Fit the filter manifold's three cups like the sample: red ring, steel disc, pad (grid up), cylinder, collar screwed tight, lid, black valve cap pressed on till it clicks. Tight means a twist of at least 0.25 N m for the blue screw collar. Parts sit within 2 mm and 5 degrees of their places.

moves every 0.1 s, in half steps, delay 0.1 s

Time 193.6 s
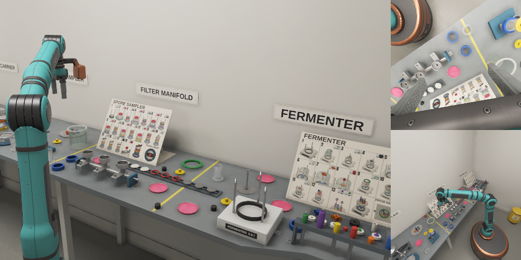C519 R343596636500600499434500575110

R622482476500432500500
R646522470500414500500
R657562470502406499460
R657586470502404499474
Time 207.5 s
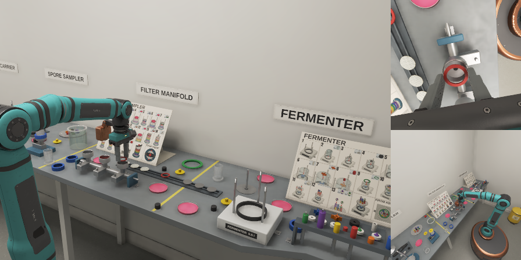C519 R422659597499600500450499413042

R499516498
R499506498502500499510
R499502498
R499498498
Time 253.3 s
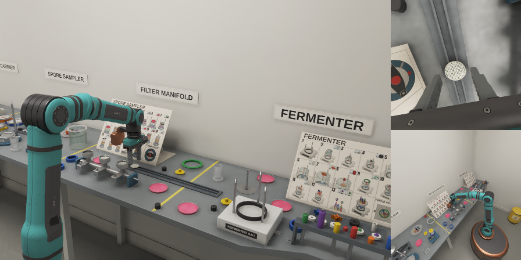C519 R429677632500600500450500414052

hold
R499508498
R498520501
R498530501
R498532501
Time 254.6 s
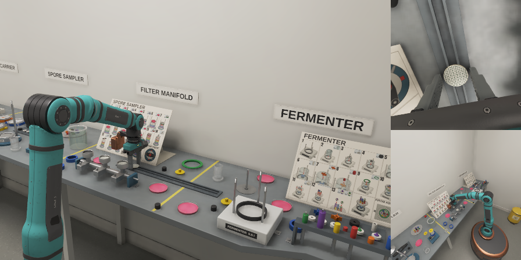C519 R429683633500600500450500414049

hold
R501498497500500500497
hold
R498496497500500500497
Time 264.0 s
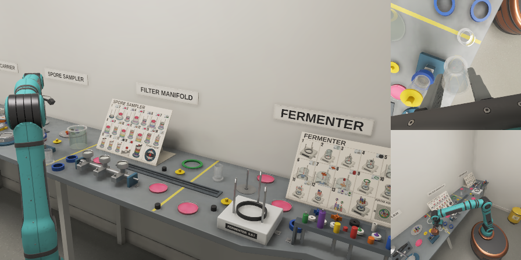C519 R311642648499600500507500400042

R665470437498506498500
R666472438
R668476437500506498500
R667484438500506498500
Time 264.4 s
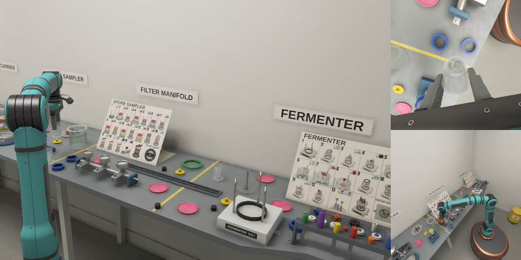C519 R337637639499600500504500400042

R667494437500506498500
R656518441500506498500
R641542448500506498500
R605556460
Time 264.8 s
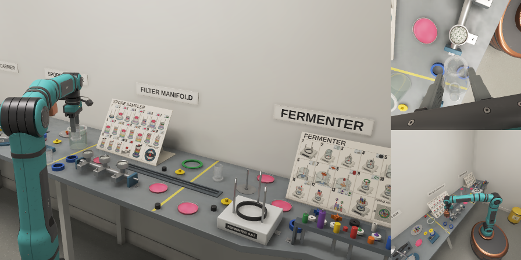C519 R363638629499600500501500400042

R568558475
R532540488
R512522494
hold
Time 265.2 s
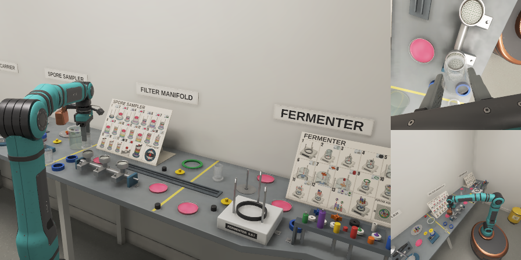C519 R374646625500600500500500400042

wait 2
R500498498
R500502498
R502512498
R502520498
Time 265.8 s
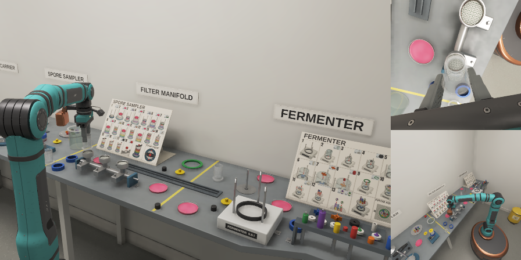C519 R374647625500600500500500400042

R500526498
R500522498
hold
R500504498500500500514
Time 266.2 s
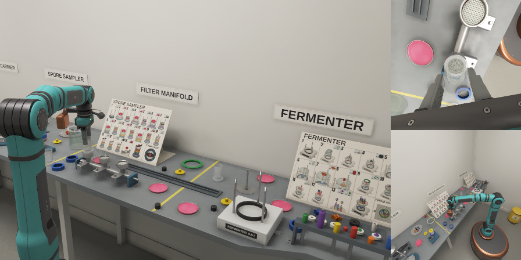C519 R374651625500600500500500400042

hold
hold
hold
R500484496
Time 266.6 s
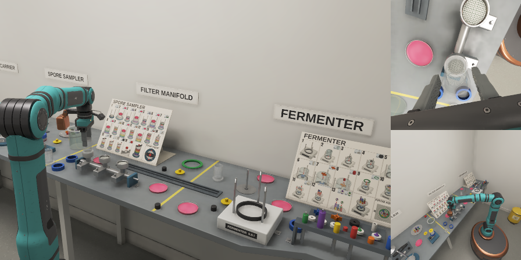C519 R374652625500600500500500400056

R500462496
R492436498
R478416504
R444418512
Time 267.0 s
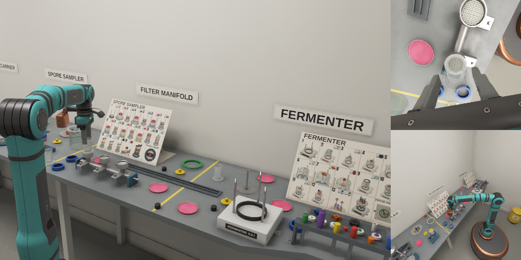C519 R374648625500600500500500400056

R400434526500502500500
R362468534
R338506541
R332542541
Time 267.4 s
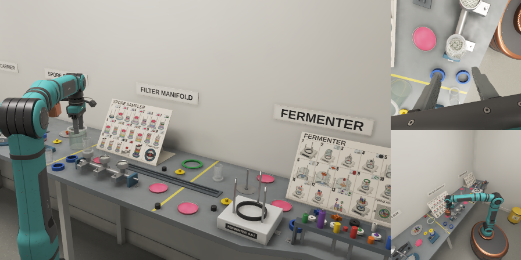C519 R362637629500600500499500400056

R332568542
R342586540500502502500
R356602536
R386604527
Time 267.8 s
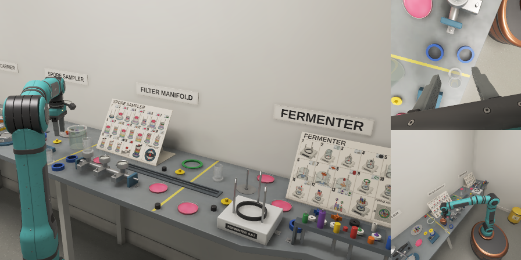C519 R336645636500600499498499400056

R420596519
R454570509
R478540502
hold
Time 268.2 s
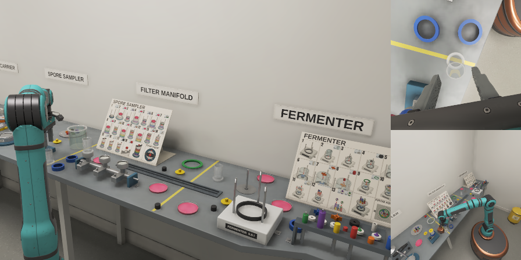C519 R321661640500600499498499400056

R498502498502500500500
hold
hold
R500508498
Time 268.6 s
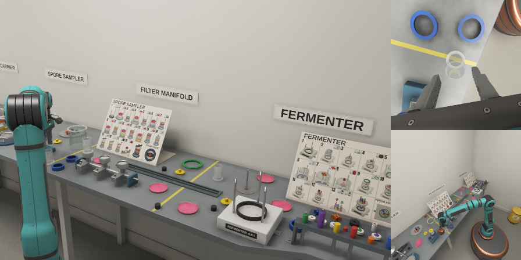C519 R320663640500600500498500400056

R500522498
R500540498
R498552498
R498550498
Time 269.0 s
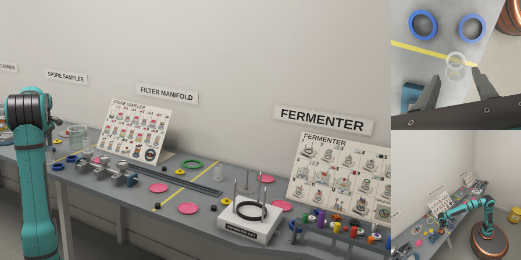C519 R320666640500600500498500400056

R498542498
R500526498
R500512498500500500496
hold
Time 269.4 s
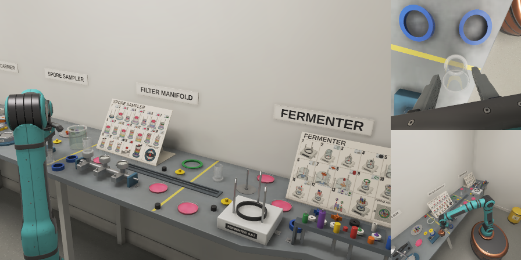C519 R319673640500600500498500400056

R500500498500500500496
hold
R500498496500500500496
hold
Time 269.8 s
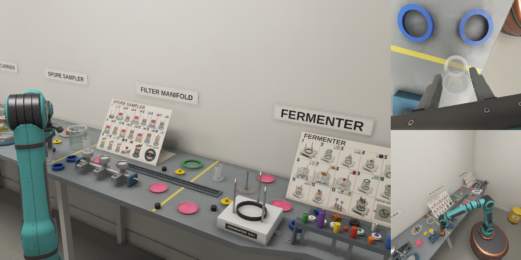C519 R319674640500600500498500400048

R500496496500500500496
hold
R500496498502500500496
hold
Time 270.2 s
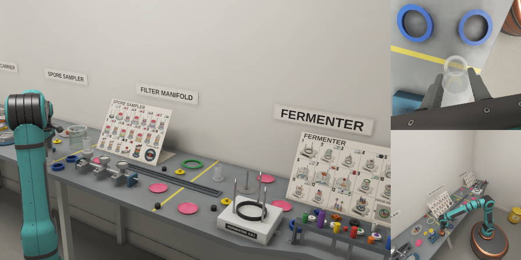C519 R320674640500600499498499400042

R500494498
R502478496500500500500
R508456492
R532426477
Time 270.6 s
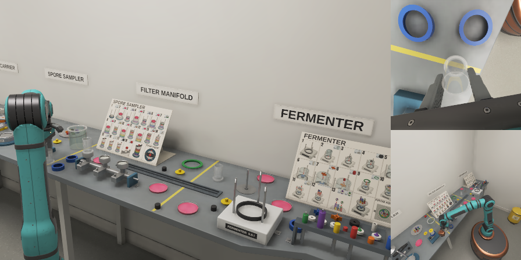C519 R320673640500600500498500400042

R559406459
R591398438500502500500
R613404424
R624416415
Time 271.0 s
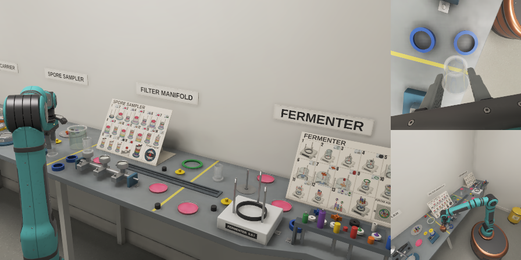C519 R329659634500600500497500400042

R632426411
R636434408
R640440408
R644442414
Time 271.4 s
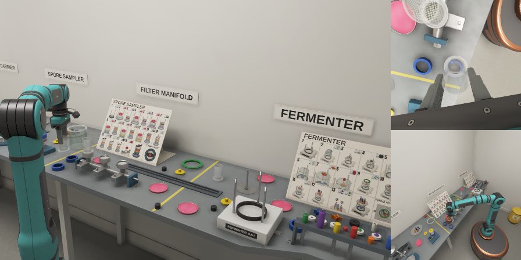C519 R350648620499600500497500400042

R650446426
R657452448
R663466472
R658494496500502498500
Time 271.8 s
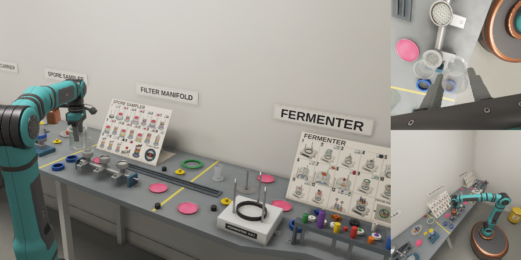C519 R370640610499600500497500400042

R646522510
R608544513
R570552510
R534540505
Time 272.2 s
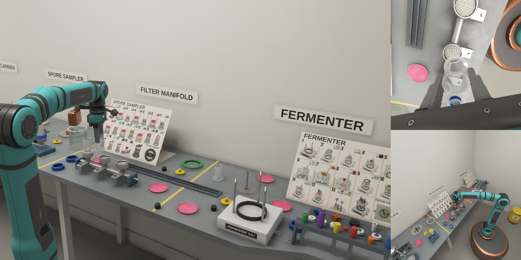C519 R395643611499600500496500400042

hold
hold
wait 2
R502508498
R502516498
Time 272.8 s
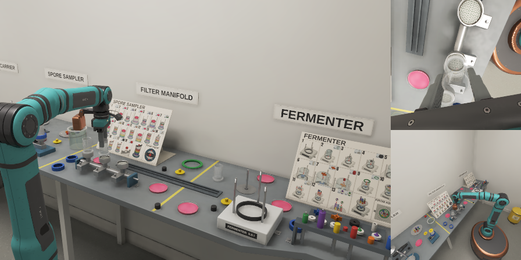C519 R398647611500600500496500400042

R502524498
R502524498
R500518496
R500508498500500500514
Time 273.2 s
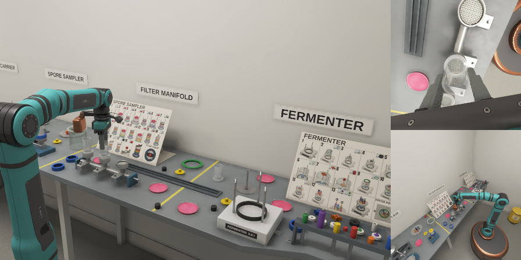C519 R398650611500600500496500400042

hold
R500500498
hold
R500494496
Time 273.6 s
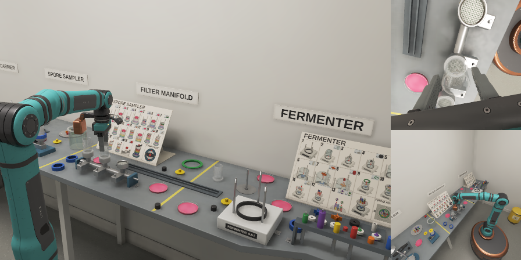C519 R398652611500600500496500400056

R500474498
R502450498
R514422498
R536408497
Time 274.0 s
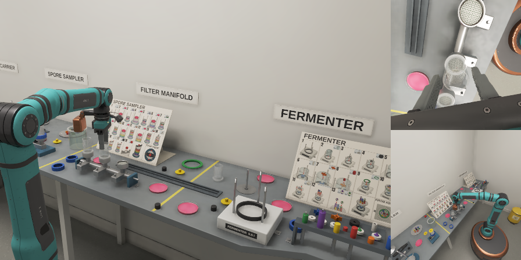C519 R398649611500600500496500400056

R580410495
R624426496500502500500
R660456495
R680482494
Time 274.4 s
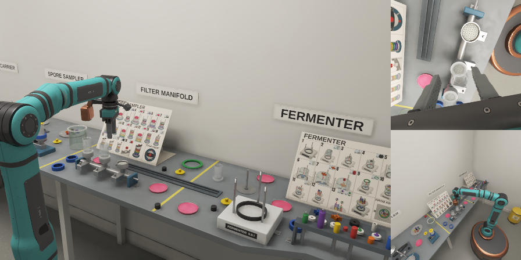C519 R411634611499600500496500400056

R686506492
R688518492
R688528492
R688530492500502498500
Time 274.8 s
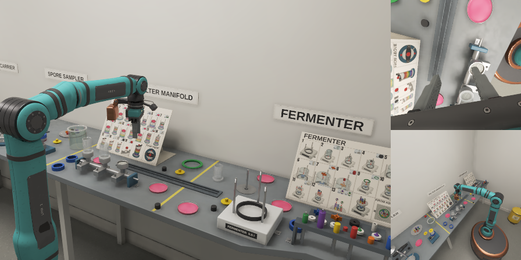C519 R440635610499600500495500400056

R688532492
R688532492
R688532493
R688532492500502498500
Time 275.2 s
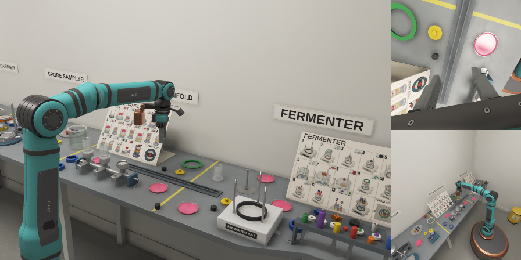C519 R469640610499600500495500400056

R688530492
R686532494500504498500
R686538493
R682548493
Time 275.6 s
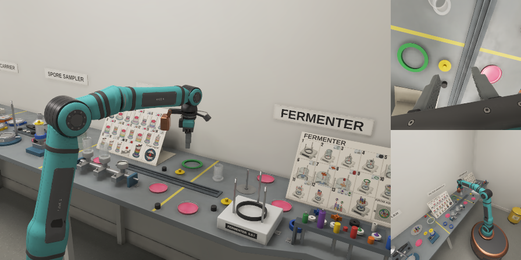C519 R499644609499600501493500400056

R670566495498502498500
R652578493
R612582496
R574574497500502498500
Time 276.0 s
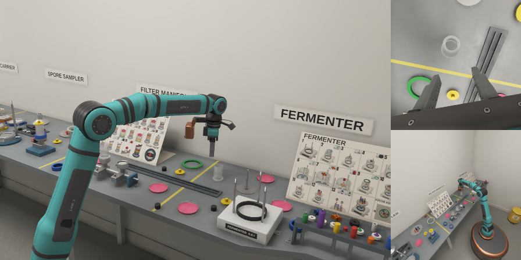C519 R523653608499600500492500400056

R534550499
R514526499
hold
R500500498500500498500
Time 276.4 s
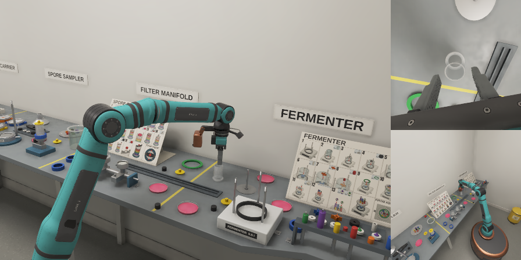C519 R533663608499600500491500400056

hold
hold
R494510502
R492524505
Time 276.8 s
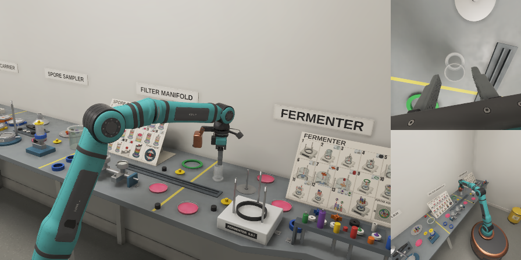C519 R533663608500600500491500400056

R490540505
R494548502
R496548500
R498542500
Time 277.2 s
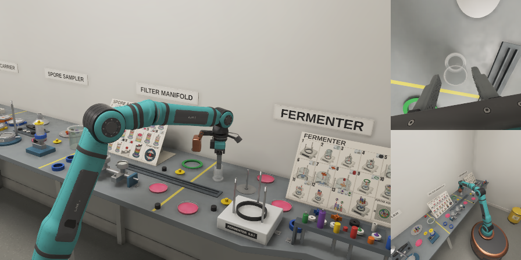C519 R532669608500600500491500400056

R498528500
R498514500500500500496
hold
hold
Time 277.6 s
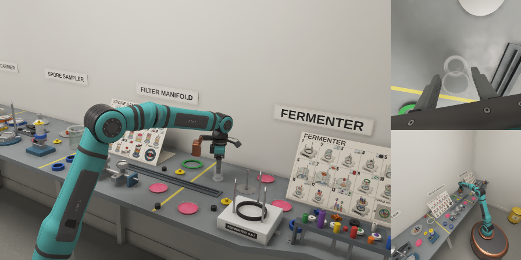C519 R532674609500600500491500400052

R498498498500500500496
hold
R498498498500500500496
hold
